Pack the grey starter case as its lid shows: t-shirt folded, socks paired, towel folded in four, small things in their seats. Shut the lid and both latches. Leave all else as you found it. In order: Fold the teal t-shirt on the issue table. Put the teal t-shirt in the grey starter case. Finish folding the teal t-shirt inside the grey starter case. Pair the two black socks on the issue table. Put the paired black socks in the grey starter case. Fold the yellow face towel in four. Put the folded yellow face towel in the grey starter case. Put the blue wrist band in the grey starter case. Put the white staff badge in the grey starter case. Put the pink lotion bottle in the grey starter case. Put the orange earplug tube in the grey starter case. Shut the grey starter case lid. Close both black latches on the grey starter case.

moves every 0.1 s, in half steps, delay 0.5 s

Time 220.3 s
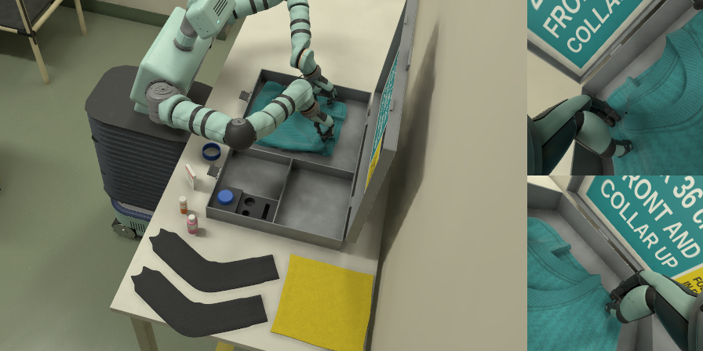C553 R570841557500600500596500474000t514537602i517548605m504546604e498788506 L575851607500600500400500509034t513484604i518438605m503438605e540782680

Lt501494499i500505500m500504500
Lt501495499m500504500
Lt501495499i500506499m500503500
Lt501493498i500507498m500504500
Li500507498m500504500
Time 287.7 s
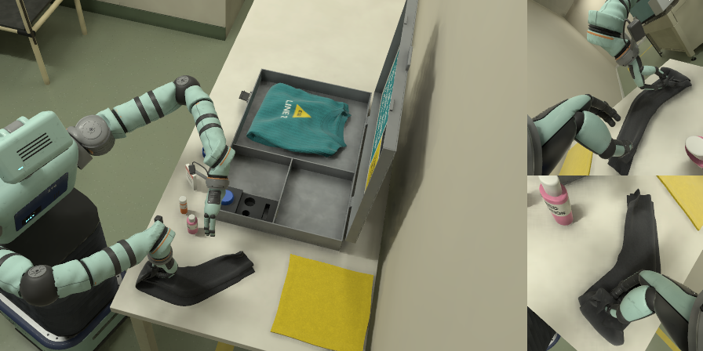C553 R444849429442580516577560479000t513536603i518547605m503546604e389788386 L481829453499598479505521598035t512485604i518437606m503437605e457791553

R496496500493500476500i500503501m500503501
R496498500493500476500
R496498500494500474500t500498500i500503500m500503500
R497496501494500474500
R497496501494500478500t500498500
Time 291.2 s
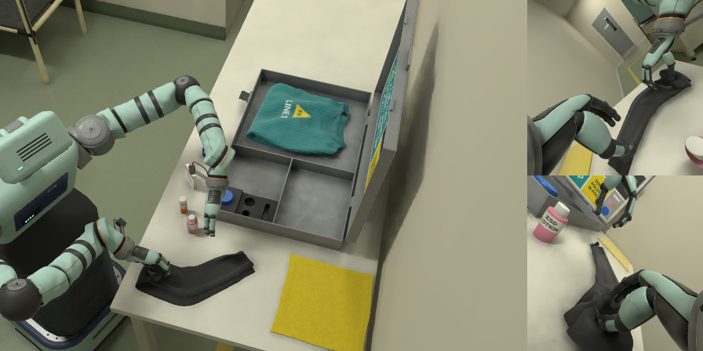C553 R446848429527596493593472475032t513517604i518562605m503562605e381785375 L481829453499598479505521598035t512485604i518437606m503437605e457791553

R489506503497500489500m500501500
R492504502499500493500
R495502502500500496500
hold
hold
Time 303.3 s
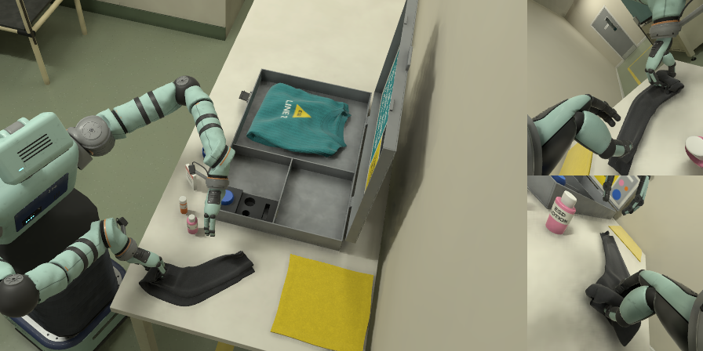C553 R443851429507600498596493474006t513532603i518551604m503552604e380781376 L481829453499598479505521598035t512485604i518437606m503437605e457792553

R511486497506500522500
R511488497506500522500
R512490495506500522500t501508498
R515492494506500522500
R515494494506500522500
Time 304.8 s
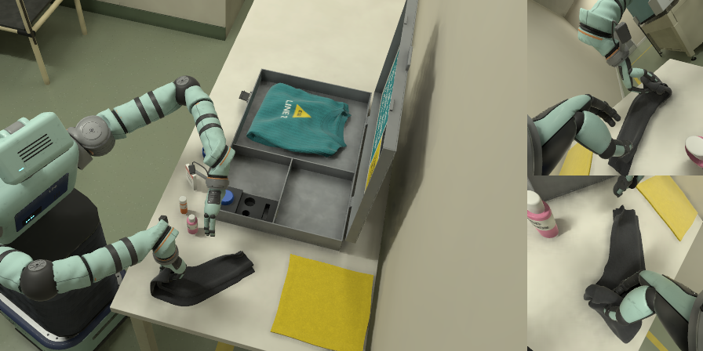C553 R451845426447583515580555478006t513532603i517550605m503551604e390786389 L481829453499598479505521598035t512485604i518437606m503437605e457792553

Ri500492497m500496499
Rt501512496
R496496500500500500500
hold
Ri500492497
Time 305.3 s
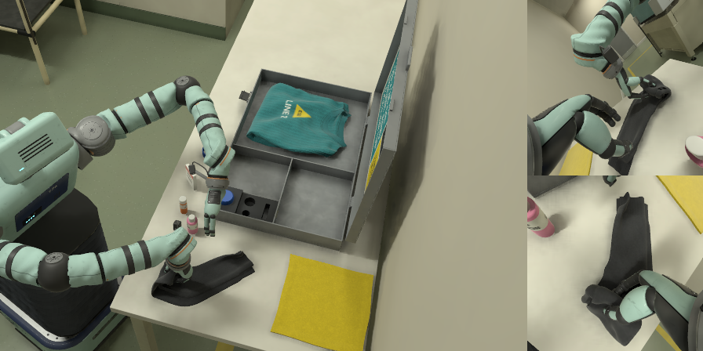C553 R454847426436574518572567481005t514532604i517550605m503550605e395792397 L481829453499598479505521598035t512485604i518437606m503437605e457792553

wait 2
R498500499499500497500 L498490503503496499500
R498504499498500495500 L500484509503494499500
R498504499497500489500t500509497i499494498m501497499 L499480513504492500500
R498504499495500484500t499502499i500498500m501500500 L499478518504490500500
R498500499496500482500t499497500i500501500m500501500 L501478519504490500500
R498498499496500479500t499495500i500502500m500503500 L502480517504492500500
R498498499495500476500t499495500i500503500m500504500 L503482515503494499500
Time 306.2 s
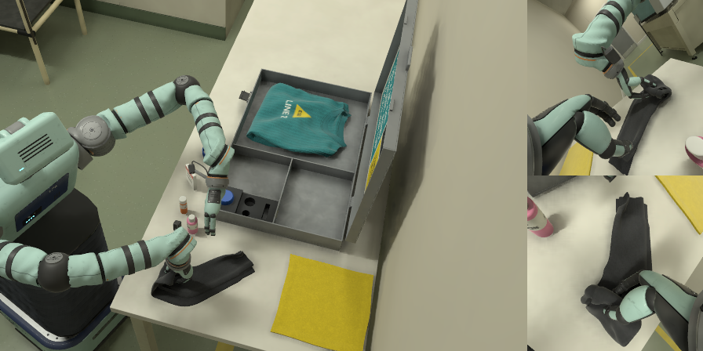C553 R454848426437575517573566480005t514532604i518549605m503549605e395792396 L481828454499598480503520598035t512485604i518437606m503437605e457791553

R496496500495500476500t499495500i500503500m500503500e486482481 L502484517503494499500
R496496500493500476500t500496500i500503500m500503500 L502486517503494499500
R496496500493500476500i500503500 L502488517503494499500
R498498499496500479500t500498500i500503500m500503500 L504490518502494501500
R501496498496500482500t500498500i500503500m500503500 L504488518502494501500
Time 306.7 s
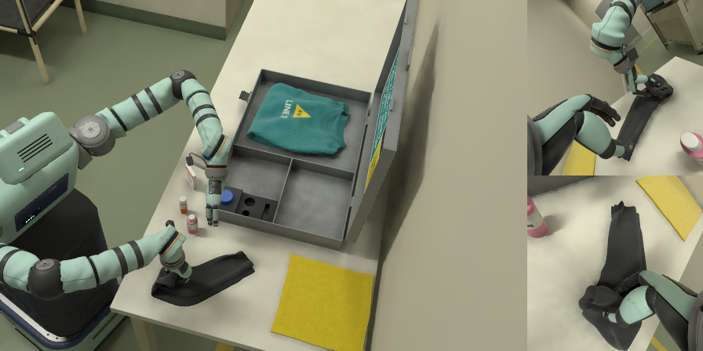C553 R455849426450585514582552478011t513527604i518551605m503551605e392789391 L482823459501599484495516599035t512485604i518437606m503437605e454789556

R501496498496500486500t500497500i500503500m500504500 L504490518503494499500
R498496499497500489500m500502500 L503490515501494498500
R500496500498500492500t500496500i500504500m500503500 L503490515500494500500
R501496498498500495500t500497500i500502500 L501490514500496500500
R502498497498500495500t500496500i500504500m500504500 L503492515500496500500
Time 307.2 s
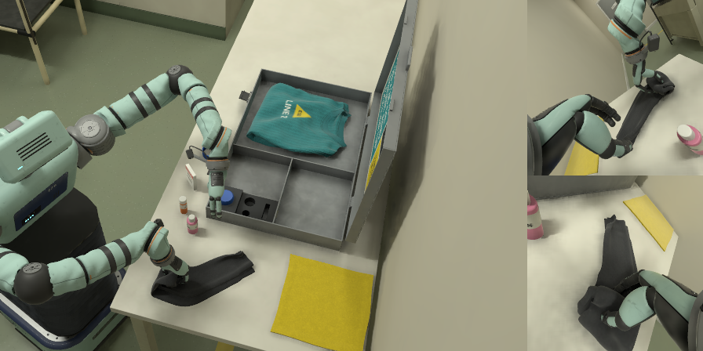C553 R456849425469595508592532475021t512523604i518556605m503556605e388784385 L484820464501599486489514598035t512485604i518437606m503437605e452787559

R504498497499500493500i500502500m500502500 L505492516500494500500
R503496499499500493500t500496500i500504500m500504500 L504492521500494500500
R501496498498500492500 L505492524500492500500
R501494498498500492500 L505490528500492500500
R498494499499500490500t501500500i499500500m501500500 L507490529500492500500
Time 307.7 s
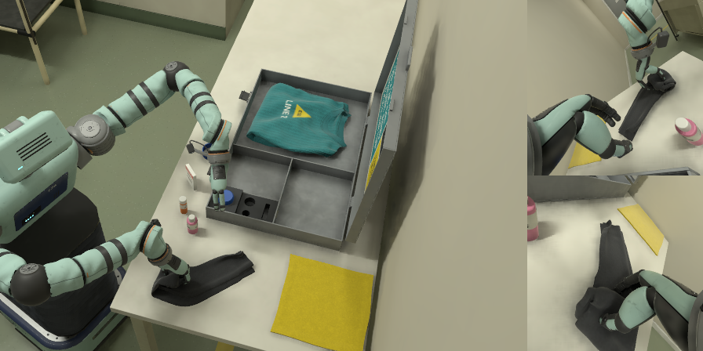C553 R457849425478597506594523475029t512518604i518560605m503560605e386783384 L486819468502599486485514598035t512485604i518437606m503437605e449786562

R497492501498500487500m500499500 L508492530501490498500
R497492501497500489500t500501500i500499500m500499500 L507494529501490498500
R496492500498500492500t500501500 L503494523500494500500
R497492498498500495500 L502494517500496500500
hold
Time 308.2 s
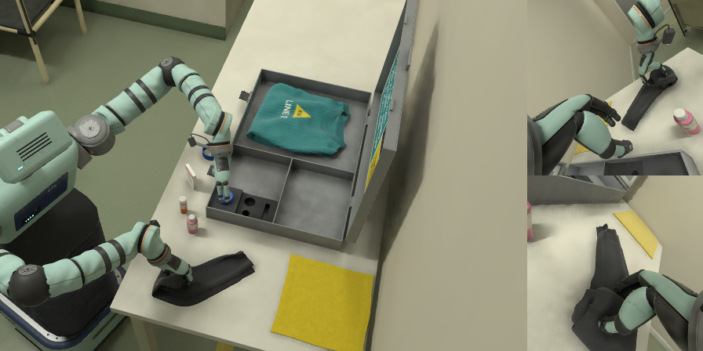C553 R459849425485599504595516474038t512514604i518565605m503565605e386783383 L488817475503599486478514596035t512485604i518437606m503437605e446785566

L499496502
hold
hold
hold
hold
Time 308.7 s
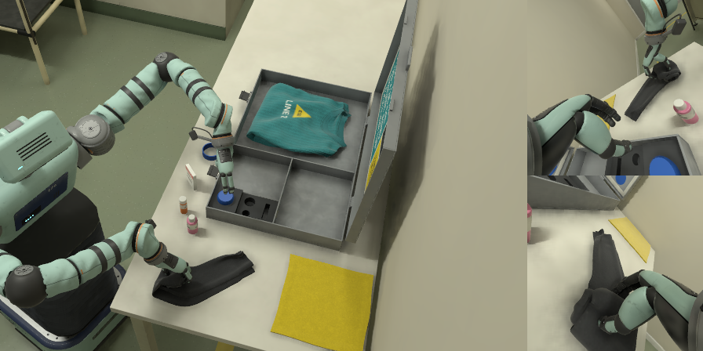C553 R459848424493600502596508474036t513515604i518564605m504564605e384781382 L490817481504599486472514595035t512485604i518437606m503437605e441784569

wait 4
R496496500 L494496499
R491496500 L490498497 B502501501
R486498497499502497500 L488496498 B504502502
R484498496 L489498496 B505503502
R481498496 L485498494500502500500 B507504503
R477496496 L478496495 B508504504
R473496494499502502500 L476496494500502500500 B509505504
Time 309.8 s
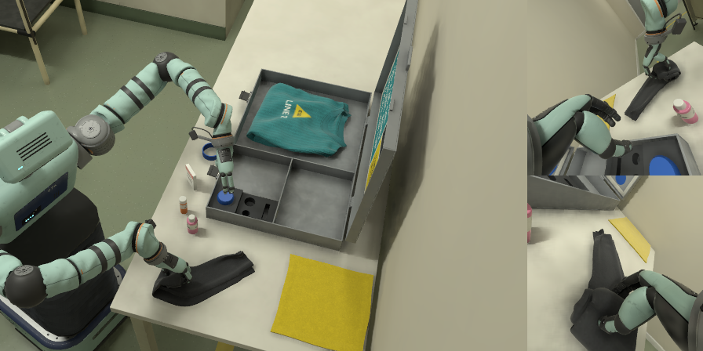C553 R458848425493600502596508474036t513515604i518564605m504564605e384781382 L490817481504599487472514595035t512485604i518437606m503437605e441783569

R469496494 L471496491 B510506504
R467498493502502501500 L471496491500502500500 B511506505
R464498494502504501500 L471496491 B512506506
R463498493 L466496490500504500500 B513507506
R463498493500502500500 L466498490 B514507506
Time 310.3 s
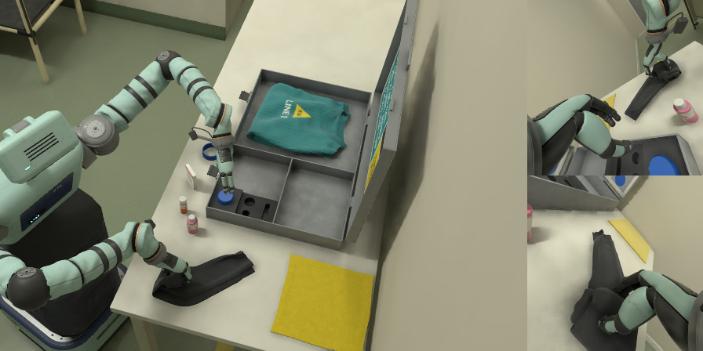C553 R458848425494600502596507474036t513515604i518564605m504564605e387780380 L490817481504599487471514595035t512485604i518437606m503437605e443783571

R463496493 L466498490500502500500 B514508506
R461496492500502500500 L466496488499502502500 B514508506
R460496494499504502500 L465496489499504502500 B514507506
R461498492 L465496489 B514507507
R461498492500502500500 L466496490502502501500 B514508507
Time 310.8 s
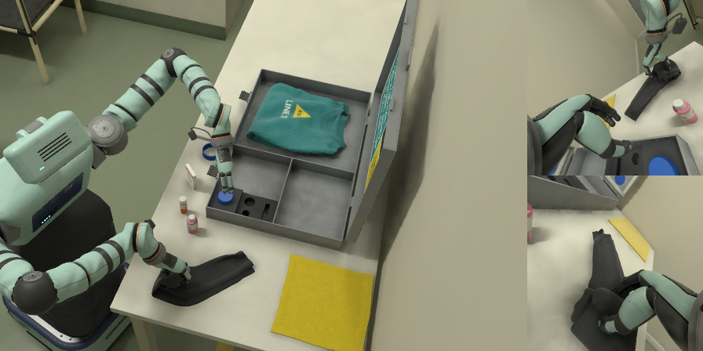C553 R458848424493600502596507474036t513515604i518564605m504564605e392777376 L490817481505599487472514595035t512485604i518437606m503437605e447782574

R463496493500502500500 L468496491500502500500 B513507506
R466498495 L470498492500504500500 B512507505
R465496492500502500500 L469496490 B512507505
R469496494 L473496492500502500500 B511506505
R473498494499502502500e490490497 L477496492500502500500 B509505504
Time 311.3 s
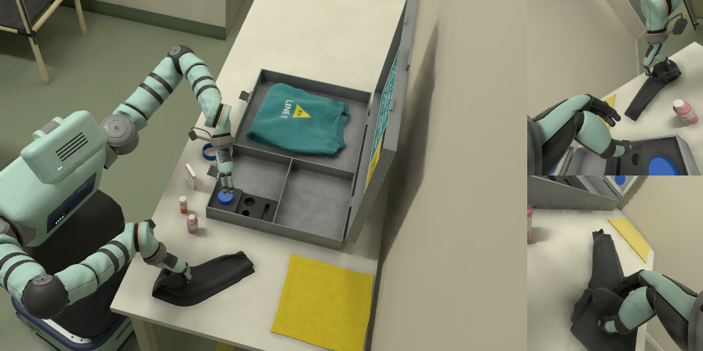C553 R458848425493600502596507474036t513515604i518564605m504564605e399774373 L490817481504599486471514595035t512485604i518437606m503437605e452782576

R475498495 L479496493 B508504504
R479496497500502500500 L480496495500502500500 B507503503
R483496497 L484496496 B506503502
R488498498 L489496496 B504502502
R492498498 L492496498 B502501502
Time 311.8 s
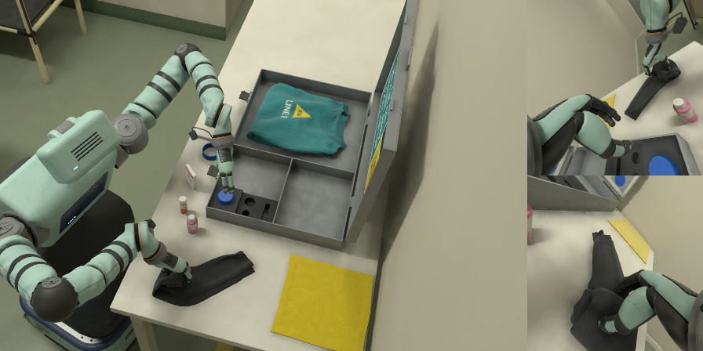C553 R459848425494600502596507474036t513515604i518564605m504564605e404772370 L490817482504599487471514595035t512485604i518437606m503437605e457781578

R494496499 L494496499
hold
hold
hold
R498496499502500505500t500499500i500501500m500501500
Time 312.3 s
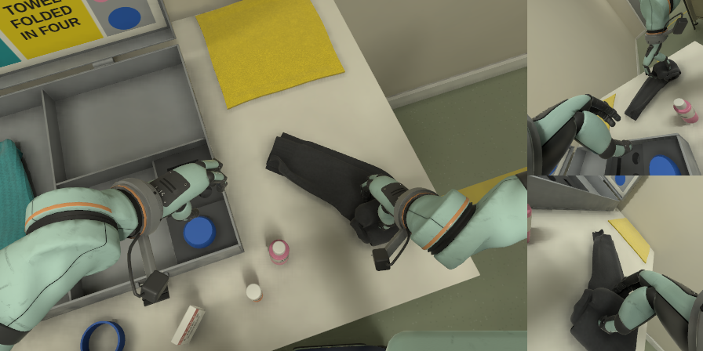C568 R539659296502600493469507595036t513515604i518564605m504564605e613582283 L474628292509599511436514424035t512485604i518437606m503437605e409593213

R503494501489500497500t500497500i500503500m500503500
R503492501484500495500t500496500
R503490501481500494500t500497500
R503492501483500493500t500496500i500504500m500504500
R504492500484500495500t500498500i500502500m500502500
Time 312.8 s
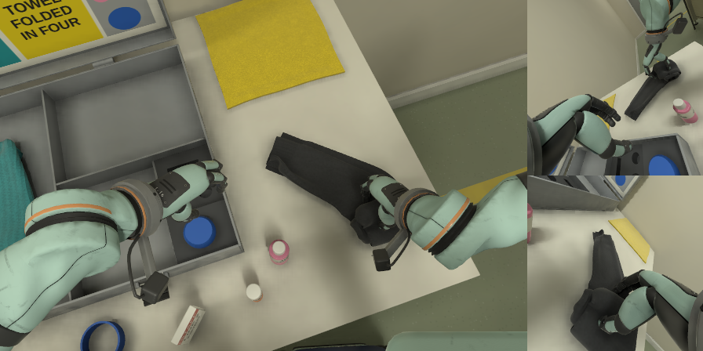C568 R539659296502600493469508595036t513515604i518564605m504564605e613582283 L474628292509599511436514424035t512485604i518437606m503437605e409593213

R504494500487500498500t500495500i500505500m500505500
R504494500492500497500t500498500i500502500m500502500
R504496498495500498500t500494500i500505500m500505500
Rt500498500i500502500m500502500
R502498495t500494500i500506500m500506500
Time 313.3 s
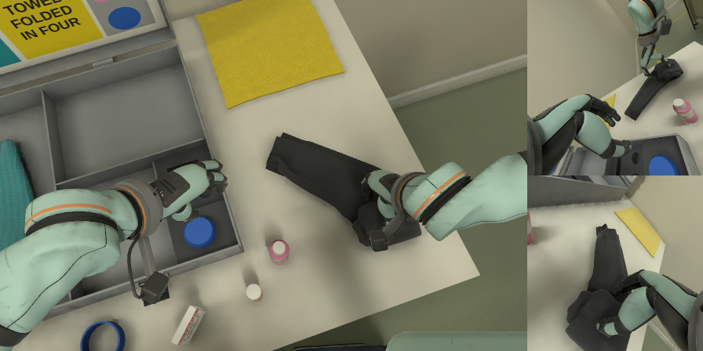C568 R539658296507597479470522593044t513511604i518567605m504567605e613581283 L474628292509599511436514424035t512485604i518437606m503437605e409593213

Rt500498500i500502500m500502500
R503498494502500499500t500494500i500506500m500506500
R503498494t500497500i500502500m500502500
R503498494503500501500t500494500i500506500m500506500
R503500494t500497500i500502500m500503500
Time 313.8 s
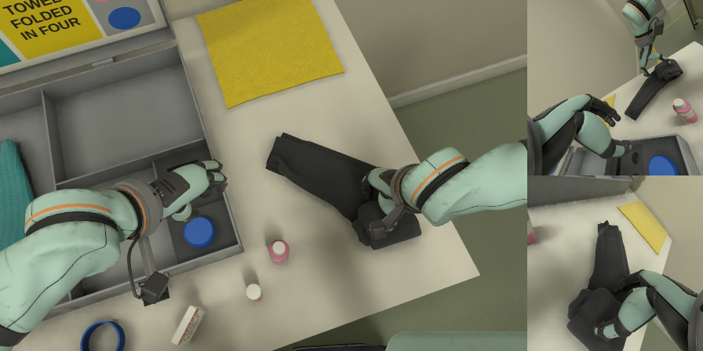C568 R540657296509595471470530591055t512506604i518573605m503573605e613581283 L474628292509599511436514424035t512485604i518437606m503437605e409593213

R504500491t500494500i500506500m500506500
R504500491503500501500t500497500i500503500m500503500
R504502491504500503500t501495499i500505499m500505500
R504504491505500502500
R506508490514502504500t500496499i500504499m500504500
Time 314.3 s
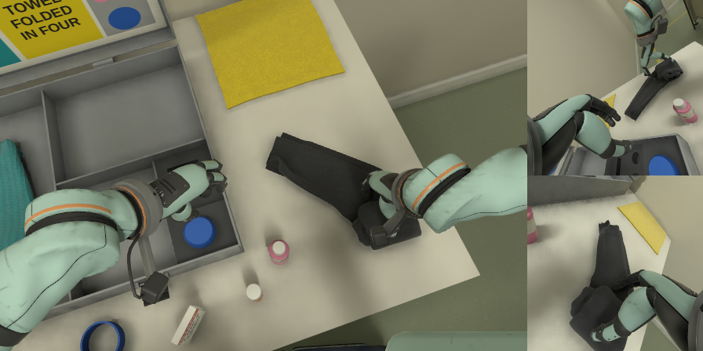C568 R540657295509596473470529591069t512498604i518581606m503580605e613581283 L474628292509599511436514424035t512485604i518437606m503437605e409593213

R506512490520500508500t500499500i500501500m500502500
R504512491523500508500t500498500i500501500m500502500
R503512492524500508500
R503512492526500507500
R502510495525500509500t500501501i500499501
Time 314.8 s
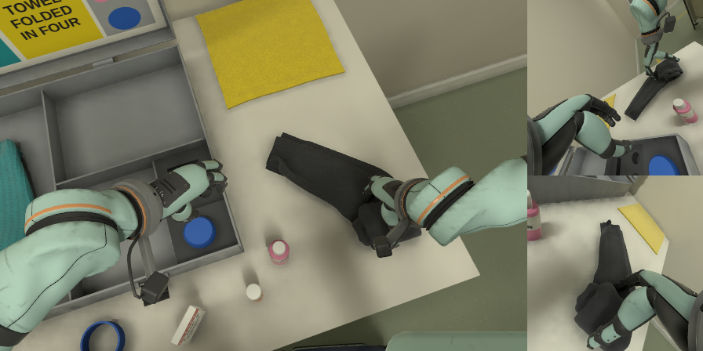C568 R541659293508597477470524592081t513492604i518587605m503586605e614581283 L474628292509599511436514424035t512485604i518437606m503437605e409593213

R503508496520500508500i500499500m500499499
R503504496514500504500m500499500
Ri500501500
R501498497503500501500
hold
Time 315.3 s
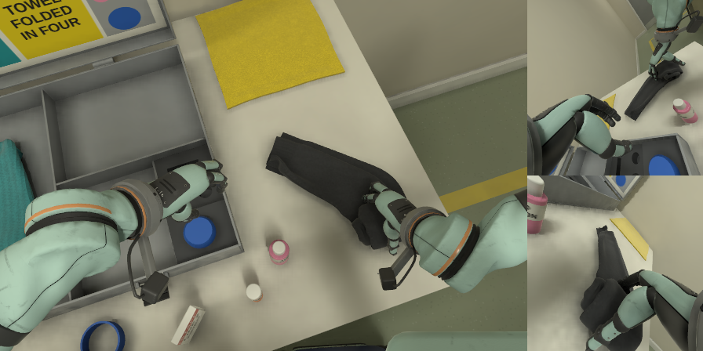C568 R541663292500600500469500595081t513490603i518588605m503589606e612582284 L474628292509599511436514424035t512485604i518437606m503437605e409593213

hold
Rt500501501i500499501m500499500
R503496501t500503501i500497501m500498500
R501496502t500507502i500499501m500499500
R499498503t500511502i500497501m500499500
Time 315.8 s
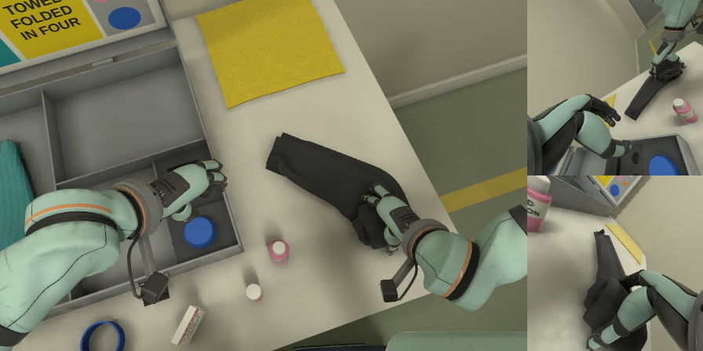C568 R541664292497600508469491595081t513491603i518588605m503588605e611584285 L474628292509599511436514424035t512485604i518437606m503437605e409593213

R499498503t500502500i500496500m500496500
R501496502t500501500i500499500m500499500
R501498502503500501500t500506501i500497501m500497500
R501498502t500513501i500495500m500496500
R501498502i500496500
R500498504i500497500m500497500
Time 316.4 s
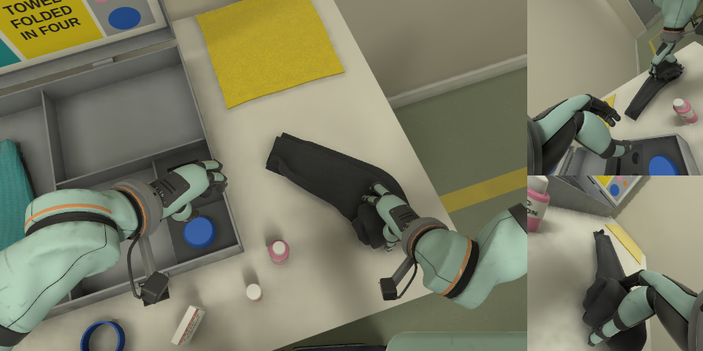C568 R541664293497600508469491595078t513496605i518586605m503587605e611584285 L474628292509599511436514424035t512485604i518437606m503437605e409593213

R500498504t500507500i500497500m500497500
R500498504503500501500t500506499m500496500
R499498503i500497500
R499498503t500505499i500497499m500497500
R502498504t501506499i500494499m500494500
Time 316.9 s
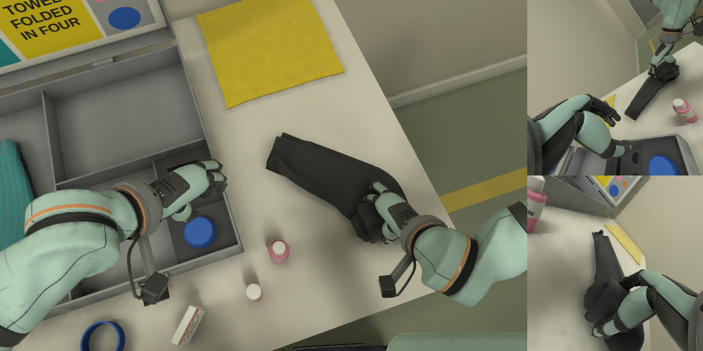C568 R541664294497600509469490595060t513506606i518576607m503581605e611585285 L474628291509599511436514424035t512485604i518437606m503437605e409593213

R502496504498500501500t501508498i500493498m500492499
R499494503497500499500t500509498i500492498m500491499
R499494503497500499500i500494499m500492500
R499496503496500500500t500501500i500498500m500496500
R499496503495500498500t500494501i500501501
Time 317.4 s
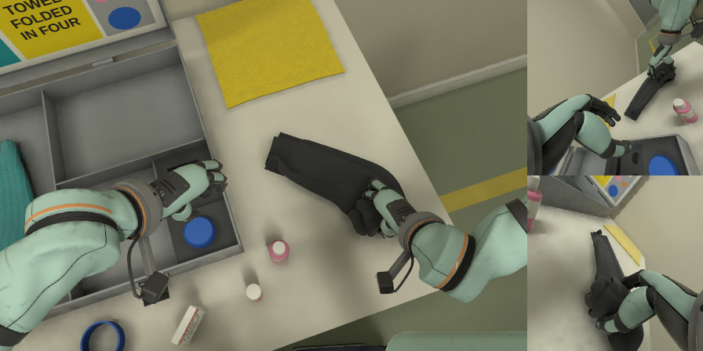C568 R540664295497599510470490595048t513514605i518572607m503577605e611585286 L474628292509599511436514424035t512485604i518437606m503437605e409593213

R501496502495500498500t500491501i500503500m500501500
R501494502495500498500i500502500m500500501
R502494504i500501500
R501496502m500499500
hold
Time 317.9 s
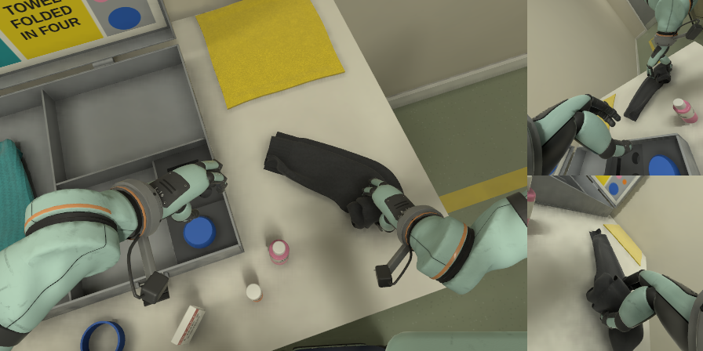C568 R540664297497600507470492595028t513523603i518562605m504565605e612585285 L474628291509599511436514424035t512485604i518437606m503437605e409593213

hold
hold
hold
hold
hold
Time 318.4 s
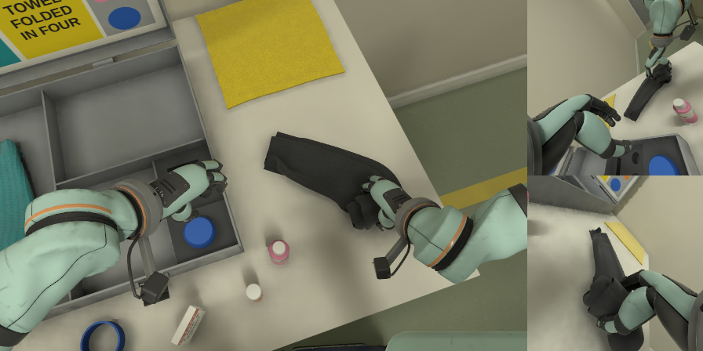C568 R540663298499600504469496595038t513514604i518565605m504565605e612584285 L474628292509599511436514424035t512485604i518437606m503437605e409593213

hold
R502498499497500499500t500501500i500499500m500499500
Rt500505500i500497500
R501496502495500498500t500510498i500494499m500497499
R499494503495500498500t501514497i500491498m500495499
R499496503495500498500t501512497i500492498m500495499
R501496502495500498500i500494499m500496499
R501496502495500498500t500505500i500496500m500496500
R501496502495500498500t500504500i500497500
R501496502493500499500t500504500i500497500m500496500
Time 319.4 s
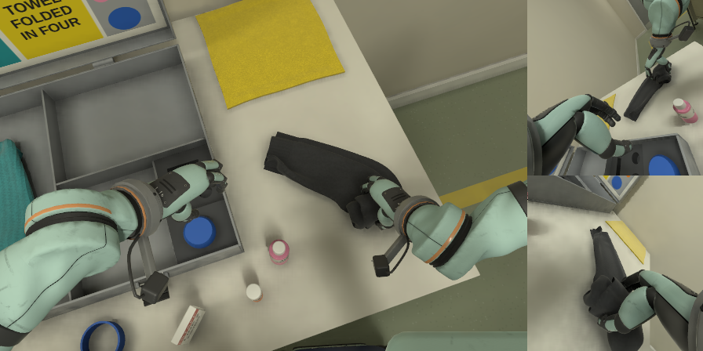C568 R540663298500600501469499595032t513518604i518562605m504563605e612584285 L474628292509599511436514424035t512485604i518437606m503437605e409593213

R501496502495500498500t500505499i500496500m500496500
R501496502495500498500i500495499m500496499
R501496502495500498500t500505499m500496500
R501496502495500498500t500506499i500495499
R501496502495500498500t500506498m500497499
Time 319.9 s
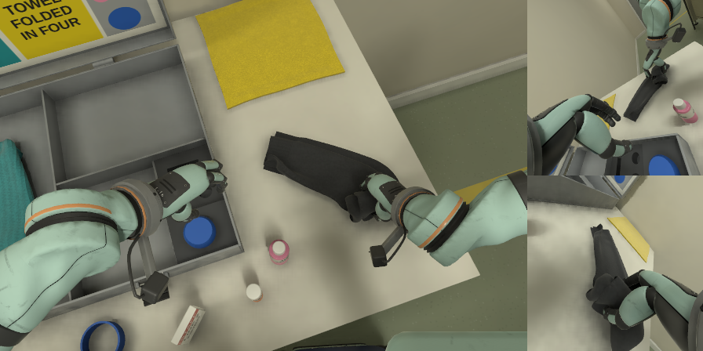C568 R539663299502600495469505595013t514530602i518553604m504557604e612584285 L474628292509599511436514424035t512485604i518437606m503437605e409593213

R500496500495500498500t500507498i500495499m500496499e496498500
Ri499494499e496498500
R502496499
R502498499t500508497m500496499
Rt500509497i500494498
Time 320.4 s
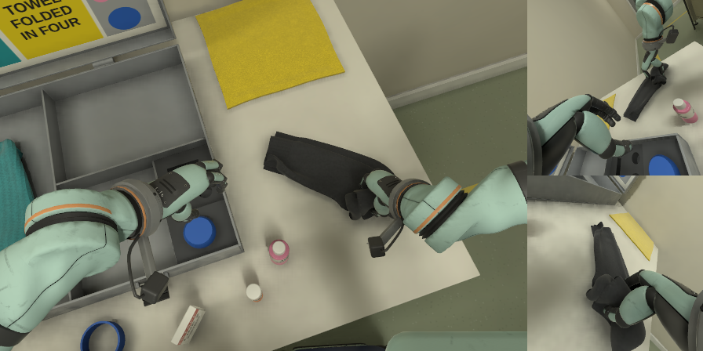C568 R539663300503599490470511595008t514531602i518551604m504553604e613584285 L474628292509599511436514424035t512485604i518437606m503437605e409593213

hold
hold
Ri500494498
Rm500496499
hold
Rt500510497
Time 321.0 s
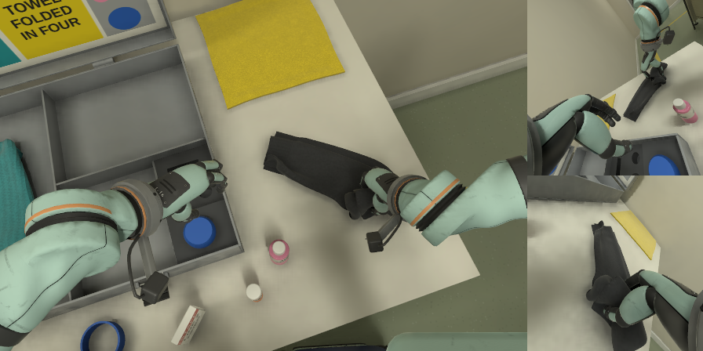C568 R539663300504599487470514594007t514531603i518549605m503551605e612583285 L474628292509599511436514424035t512485604i518437606m503437605e409593213

hold
R502494499495498498500
R501490502489494497500i500493498
R500488504486492496500
R498486505483490493500
R497486506480488492500
R495486507480488492500i499494498
R495488507482486491500
R495490507483486493500t500509497
R493490508483486493500i500495498
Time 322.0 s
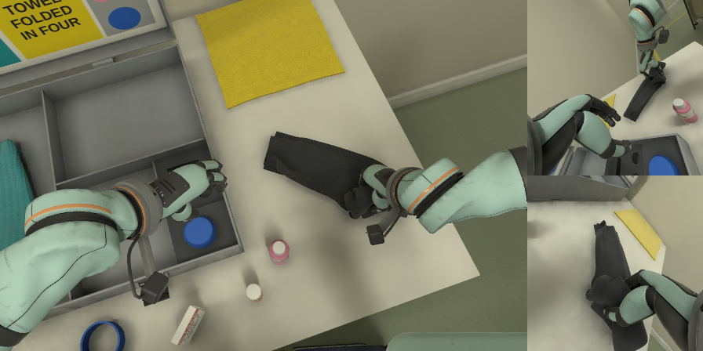C568 R539661300506598482467520592006t514531603i518549605m503551605e612583284 L474628292509599511436514424035t512485604i518437606m503437605e409593213

R494490510484486490500t500508497
R492490511485486490500
R492492511485486490500
R492494511485486490500t500509497i499494498
R490494512485486490500t500510497
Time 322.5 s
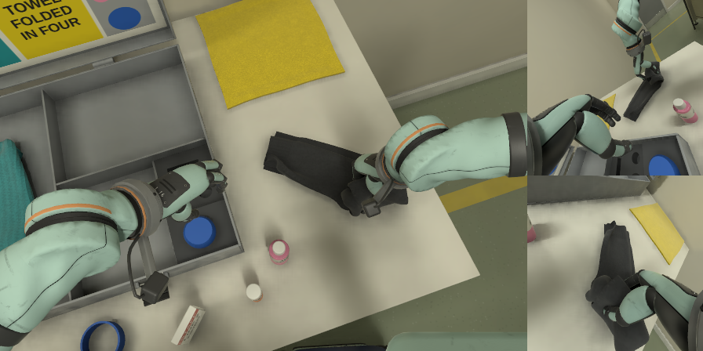C568 R537658302518592464458540582006t514531603i518549605m503550605e610585286 L474628292509599511436514424035t512485604i518437606m503437605e409593213

R490496512485486490500
R489500510485486488500
R489502510485486488500
R488504511486486487500t500508497i500495498
R487504509488486486500t500507498i500495499
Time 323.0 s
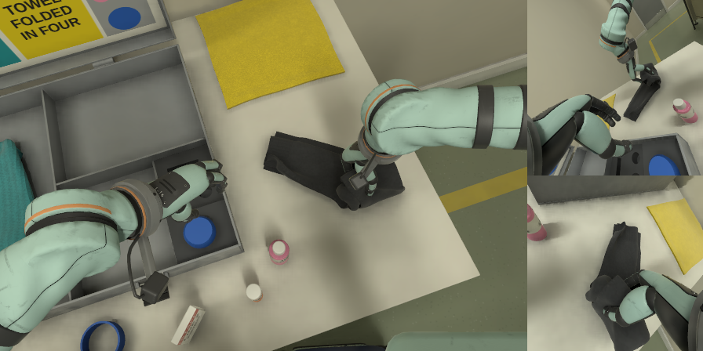C568 R535657305531584455453555569006t514531603i518549604m503550605e602588288 L474628292509599511436514424035t512485604i518437606m503437605e409593213

R487506509489486488500i500496499
R490506507490488489500
R496504505494492492500t499506498m500498500
R498500501498496496500t499505499i500497499m500499500
Rt499504499i500498500
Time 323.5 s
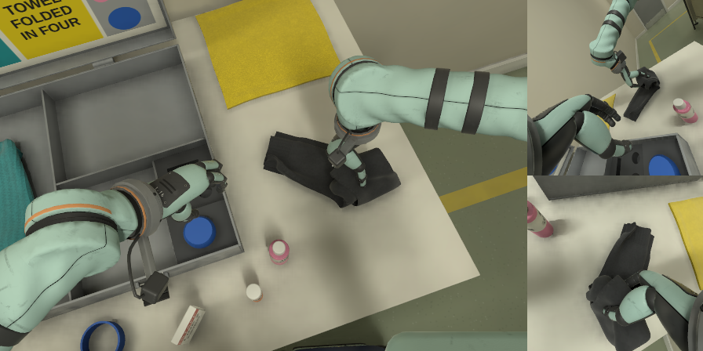C568 R533657309546572448452569553006t514531604i517549604m503550605e589593290 L474628292509599511436514424035t512485604i518437606m503437605e409593213

Rt499503499
R503496496500500500500t499502500i500498500
hold
Rt499502500i500499500
Rm500499500
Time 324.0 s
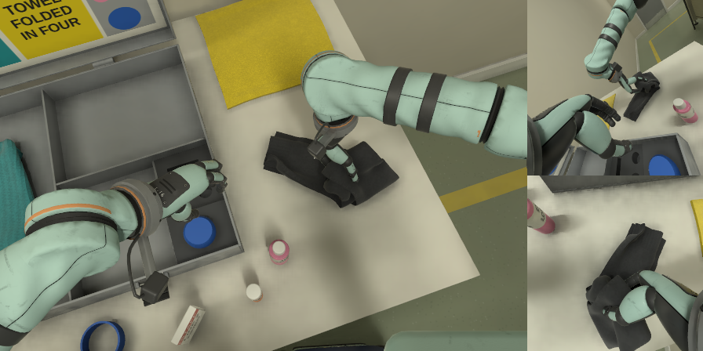C568 R530658311558562447454579541006t514530604i517549605m503550605e578598290 L474628292509599511436514424035t512485604i518437606m503437605e409593213

hold
Ri500498499
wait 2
R500502500501498502500
R498506501504498503500t500501499i501500500
R498506501506498508500t499497499i500503500m500503500
R497502499509498513500t499498500i500502500m500502500
R497496499513500516500t499494500i500506500m500506500
R500496500516500518500t500497500i500503500m500503500
R500496500517500520500t500495500i500505500m500505500
